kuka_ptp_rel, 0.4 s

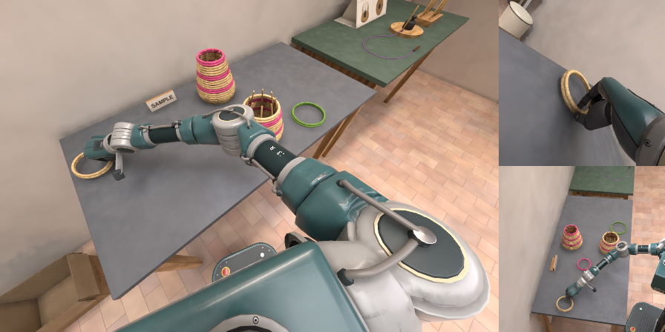R joints 74 -8 -95 57 61 -21 -2, 611 325 24, 38 23 -90, 22 92 33, 0, tips 15 34 124, 16 55 125, 6 44 71, -10 40 63, -21 39 57. Torso joints 630. Base. Camera 117 -25 535, 47 -19 -86, -38 -93 0

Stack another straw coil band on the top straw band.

PTP_REL {A1 5.36, A2 8.89, A3 3.13, A4 13.47, A5 1.58, A6 -5.93, A7 1.59}
SET_thumb({thumb_x 0.3, thumb_y -1.1, thumb_z 0.1})
SET_index({index_x 0.3, index_y 2.9, index_z 1.0})
SET_middle({middle_x 0.0, middle_y 0.1, middle_z -2.6})
SET_ring({ring_x 0.1, ring_y 1.0, ring_z -3.5})
SET_little({little_x 0.0, little_y 1.0, little_z -1.7})
